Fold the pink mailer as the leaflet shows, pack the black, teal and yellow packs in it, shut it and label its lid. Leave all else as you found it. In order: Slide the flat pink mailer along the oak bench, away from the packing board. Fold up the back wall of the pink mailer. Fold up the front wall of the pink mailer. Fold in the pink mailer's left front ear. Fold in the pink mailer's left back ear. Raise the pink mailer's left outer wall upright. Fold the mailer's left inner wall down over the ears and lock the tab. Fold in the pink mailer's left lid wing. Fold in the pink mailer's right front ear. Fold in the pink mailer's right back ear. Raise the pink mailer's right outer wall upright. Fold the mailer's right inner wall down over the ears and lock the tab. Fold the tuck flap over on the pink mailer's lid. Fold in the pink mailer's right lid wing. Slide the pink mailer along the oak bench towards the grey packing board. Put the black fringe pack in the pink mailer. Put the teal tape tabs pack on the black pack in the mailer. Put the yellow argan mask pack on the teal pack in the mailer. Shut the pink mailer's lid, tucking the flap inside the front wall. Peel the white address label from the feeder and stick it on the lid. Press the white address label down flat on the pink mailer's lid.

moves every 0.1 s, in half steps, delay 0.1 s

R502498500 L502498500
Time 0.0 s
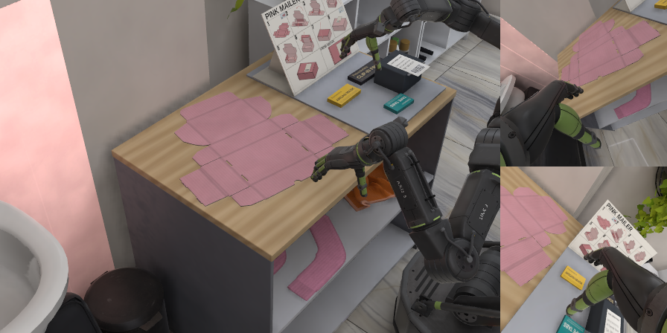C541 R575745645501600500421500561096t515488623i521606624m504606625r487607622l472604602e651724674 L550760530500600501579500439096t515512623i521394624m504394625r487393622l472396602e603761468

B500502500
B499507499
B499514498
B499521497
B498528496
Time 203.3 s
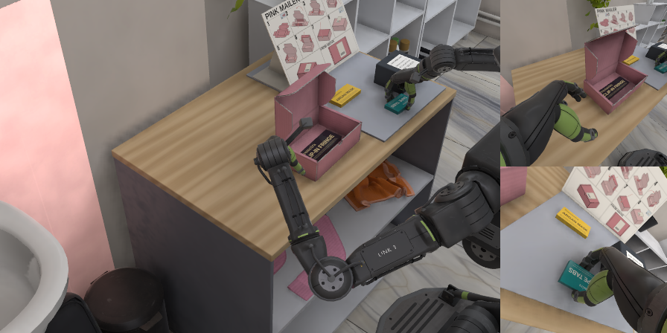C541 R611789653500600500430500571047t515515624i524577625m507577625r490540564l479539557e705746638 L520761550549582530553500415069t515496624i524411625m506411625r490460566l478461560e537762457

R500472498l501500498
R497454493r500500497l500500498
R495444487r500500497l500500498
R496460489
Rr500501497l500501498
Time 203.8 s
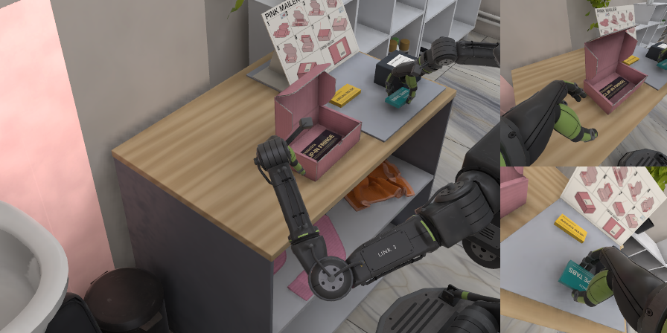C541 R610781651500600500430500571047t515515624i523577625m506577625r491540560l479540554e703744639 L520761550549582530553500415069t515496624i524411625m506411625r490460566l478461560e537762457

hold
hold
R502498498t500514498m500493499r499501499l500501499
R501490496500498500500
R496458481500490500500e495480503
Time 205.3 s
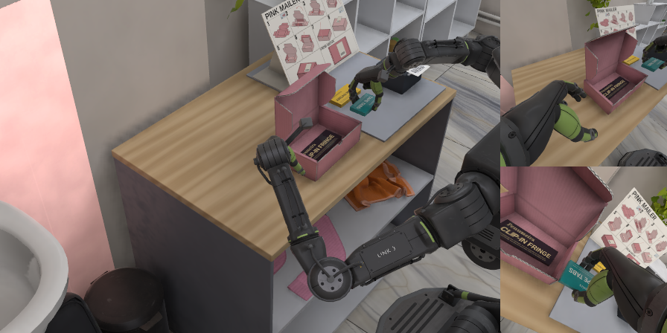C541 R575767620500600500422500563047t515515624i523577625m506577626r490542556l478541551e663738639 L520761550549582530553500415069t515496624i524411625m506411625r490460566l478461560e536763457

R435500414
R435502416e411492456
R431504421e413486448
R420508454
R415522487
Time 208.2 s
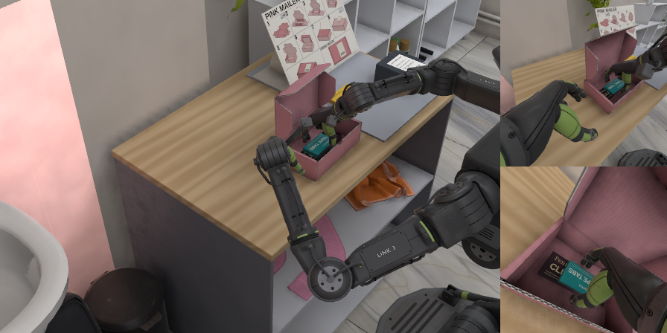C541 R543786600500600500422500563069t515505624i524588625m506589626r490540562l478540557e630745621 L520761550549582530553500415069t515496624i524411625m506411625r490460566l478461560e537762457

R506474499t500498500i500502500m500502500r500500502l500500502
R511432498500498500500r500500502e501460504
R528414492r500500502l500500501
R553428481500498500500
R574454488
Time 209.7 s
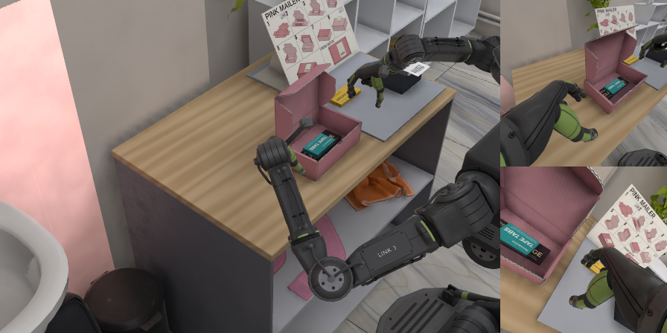C541 R578768631500600500422500563072t515503624i524590625m506590626r490540565l478539560e667739640 L520761550549582530553500415069t515496624i524411625m506411625r490460566l478461560e537762457

R464496597500504500500
R461498594
R461502592502504500500
R473518584502504500500e475502492
R491546568e490512498
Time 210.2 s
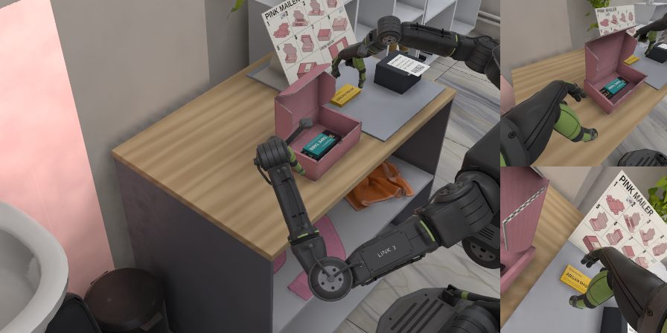C541 R569768657501600499424501565072t515503624i524590625m506590626r490540565l478539560e662739639 L520761550549582530553500415069t515496624i524411625m506411625r490460566l478461560e537762457

R501550543502502502500
R504530517
hold
hold
hold
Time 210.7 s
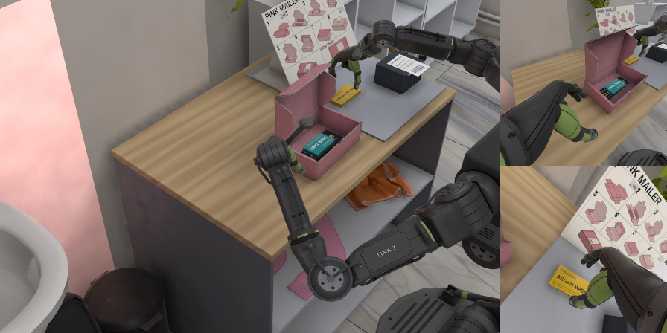C541 R568776665500600500425500566072t515503624i524590625m506590626r490540565l478539560e662742639 L520761550549582530553500415069t515496624i524411625m506411625r490460566l478461560e537762457

hold
hold
R502498498
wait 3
R508536502
R511568505
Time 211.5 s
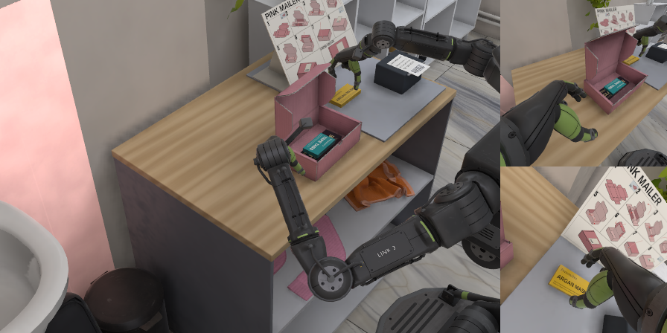C541 R568777664500600500425500566072t515503624i524590625m506590626r490540565l478539560e662742639 L520761550549582530553500415069t515496624i524411625m506411625r490460566l478461560e537762457

R511564505
R507536504
R504516499
hold
R502498498
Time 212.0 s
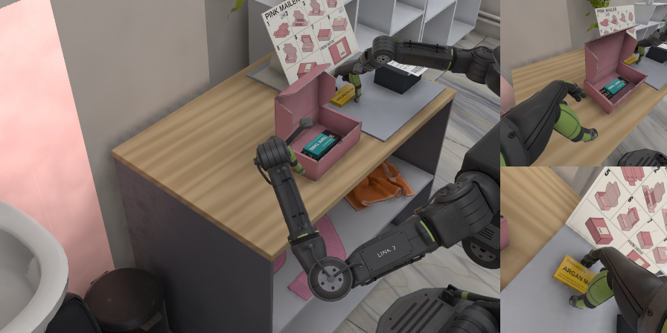C541 R570789665500600500425500566072t515503624i524590625m506591626r490540565l479539560e664748639 L520761550549582530553500415069t515496624i524411625m506411625r490460566l478461560e537762457

Rt500505500i500495500m500495500
hold
Rt500505500i500495500
Rt500505500i500495500m500495500
Rt500505500i500495500m500495500
Rt500504500i500495500m500495500
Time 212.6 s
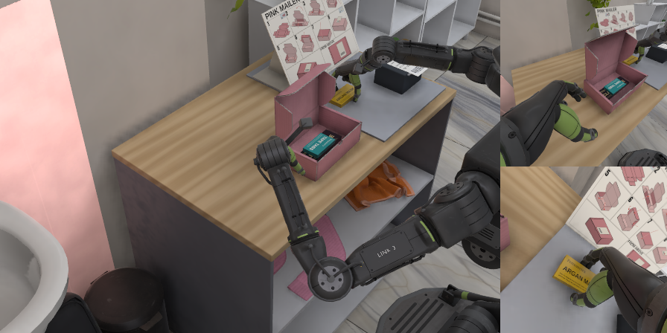C541 R570789665500600500425500566061t515509624i524584625m506586626r490540565l478539560e664748639 L520761550549582530553500415069t515496624i524411625m506411625r490460566l478461560e537762457

Rt500504500i500495500m500495500
Rt500504500i500495500m500495500
Rt500499500i500501500m500494500
Ri500501500m500494500
Rt500503500i500498500m500499499
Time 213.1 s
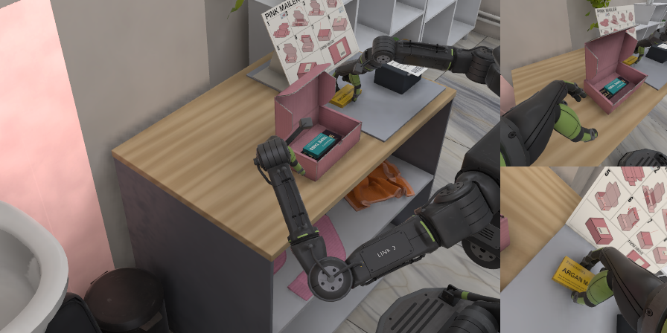C541 R570789665500600500425500566053t515512624i524579626m506580626r490540565l478539560e664748639 L520761550549582530553500415069t515496624i524411625m506411625r490460566l478461560e537762457

Rt500510500i500495500m500498499r500501499l500500498
Rt501515498i499493499m500496498r500500497l501500497
Rt501514498m500494498
R502496500t501514498i499492499m500493498r500500497l501501497
R502486500m500493499r500500497
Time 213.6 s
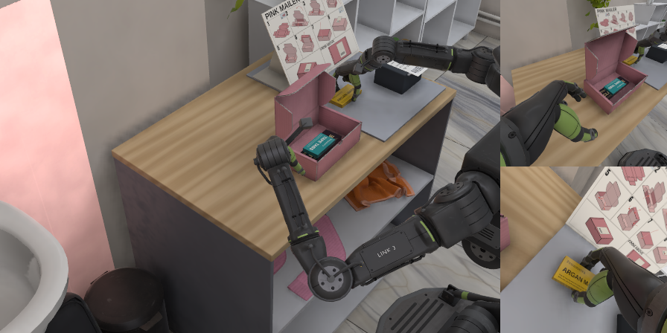C541 R570789665500600500425500566050t515514624i523579625m506579625r490540563l479539557e664748639 L520761550549582530553500415069t515496624i524411625m506411625r490460566l478461560e537762457

R500472498l500500498
R495454495r500500497l500500498
R492444492
R495460493r500501497l500501498
hold
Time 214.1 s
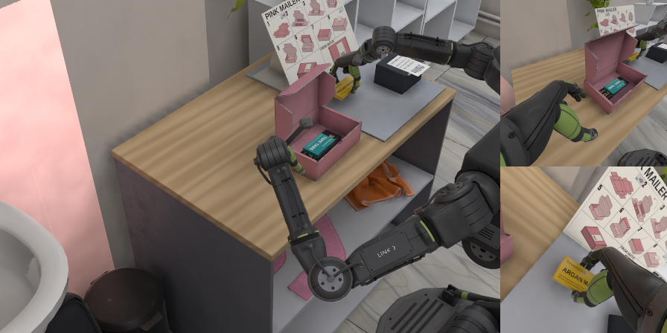C541 R568779664500600500425500566050t515514624i523578625m506579625r490540559l479540554e662744639 L520761550549582530553500415069t515496624i524411625m506411625r490460566l478461560e537762457

R502498500
Rt500513499r499501499l500501498
R503490497
R504458480500496500500e500474502
R511428459500492500500i500493499r500502499
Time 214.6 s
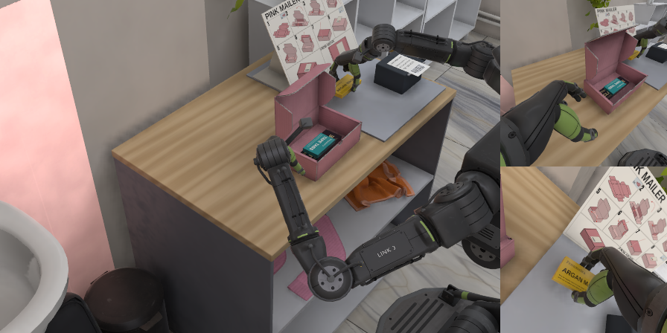C541 R569778663500600500425500566050t515513624i523578625m506578625r490541557l478542551e662744639 L520761550549582530553500415069t515496624i524411625m506411625r490460566l478461560e537762457

R524436436
R539466416500498500500
R545486409500498500500
R545496406
R532500403
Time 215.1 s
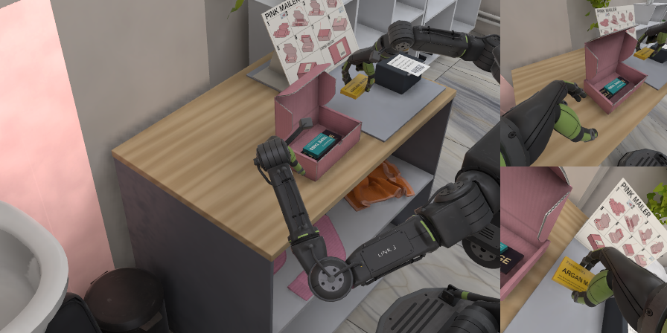C541 R576767643500600501422499562050t515513624i524578625m506578625r490543556l478542551e668738641 L520761550549582530553500415069t515496624i524411625m506411625r490460566l478461560e537762456

R514502401e482492498
R485502402
R459500409
R443500414
R438502417
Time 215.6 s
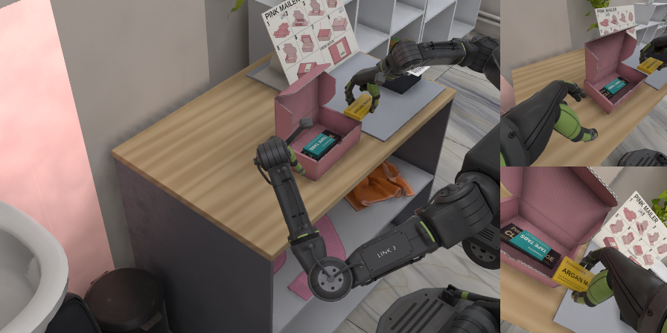C541 R573767618500600500422500562050t515513624i524578625m506578625r490543556l478542551e660738639 L520761550549582530553500415069t515496624i524411625m506411625r490460566l478461560e537762457

R438500417
R438500421t501514498e416492455
R427504443e424492453
R419514470e433500452
R427540496e453516463
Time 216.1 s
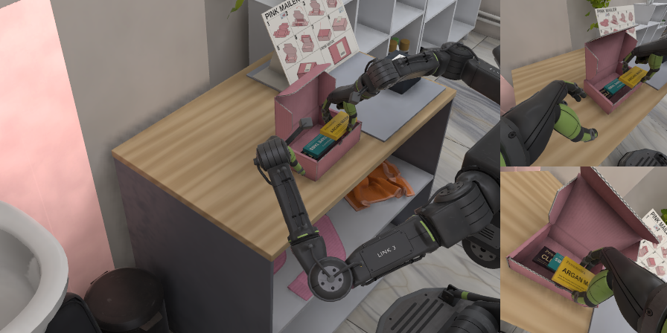C541 R554769599500600500422500562050t515513624i524578625m506578625r490543556l478542551e637736627 L520761550549582530553500415069t515496624i524411625m506411625r490460566l478461560e537762457

R446560515
R472562516
R492548508
R501526504
hold
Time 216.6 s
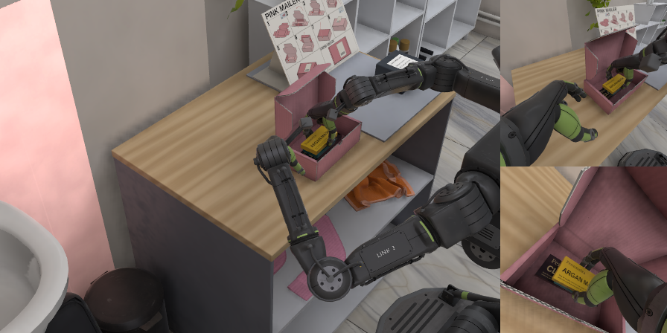C541 R543782600500600500422500562050t515513624i524578625m506578625r490543556l478542551e630742622 L520761550549582530553500415069t515496624i524411625m506411625r490460566l478461560e537762457

hold
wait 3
Rt502514498
hold
hold
Rt501507500i499496500m500497500
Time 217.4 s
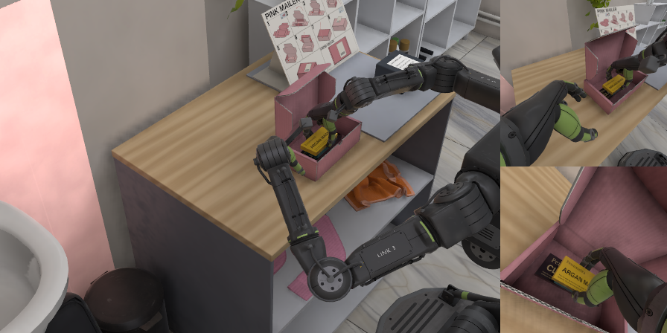C541 R543783600500600500422500562050t515513624i524578625m506578625r490543556l478542551e630743622 L520761550549582530553500415069t515496624i524411625m506411625r490460566l478461560e537762457

Rt499500500i500499500m500499500
Rt499498500i500502500m500502500
Rt499496500i500504500m500504500
Rt500491500i500511500m500511500r500499502l500499501
Rt500491500r500500504l501497503
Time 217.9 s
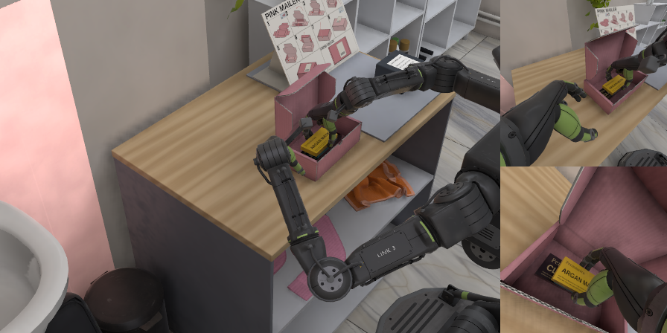C541 R543783600500600500422500562057t515510624i524581626m506582626r490543556l478542551e630743622 L520761550549582530553500415069t515496624i524411625m506411625r490460566l478461560e537762457

Rt500495500r500499504l501498505
Rr500498506
Rt500501500r500498505l500500502
Rr500500503l500500502
R504476499r500500502 L505502513503494497500
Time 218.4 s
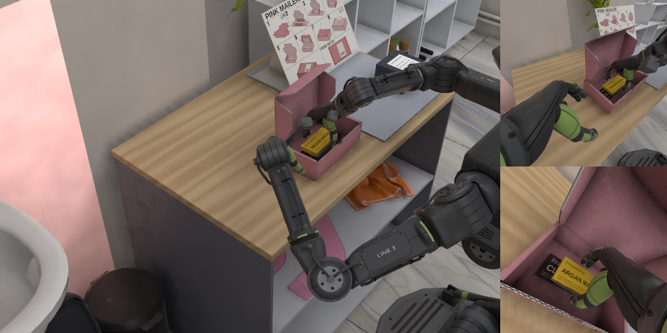C541 R543783600500600500422500562072t515503624i524590626m506590626r490541564l478539556e630743622 L520761550549582530553500415069t515496624i524411625m506411625r490460566l478461560e537762457

R507436497r500500502l500500502 L512510538506480489500
R519412488503498505500t500512500i500489500m500488500r500499502l500500503 L517516555508472483500
R539420474506498510500e512458511 L520518558510468482500
R550424470508500512500t500506500i500494500m500493500e519456515 L520518560510468482500
R546422477509500514500t501509499i499496500m500496499r500500499l501500499 L520518560510468482500
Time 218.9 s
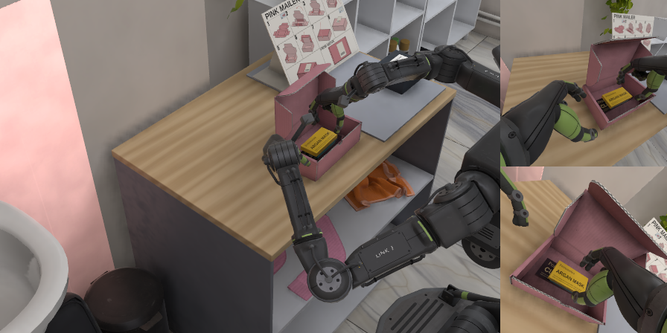C541 R548766597495600503421494562052t515513625i524580626m506580626r490540566l478539560e631736623 L523765562550573546569497428070t515496624i524411625m506411625r490460566l478461560e537766459

R534418493507498516500t500502500i500497500r499500500l501500500 L517528553508472483500
R522408513503498515500t501509499i499493499m500493499r500500499l501500499 L511540541507478487500
R518406522503498515500t502522495i499486498m500487497r500500497l500500498 L509550526504486493500
R515404524502498517500t500498500i500501500m500501500r500500501l500500501 L506544511503492497500
R509410526499498514500r500500501l500500501 L504526501
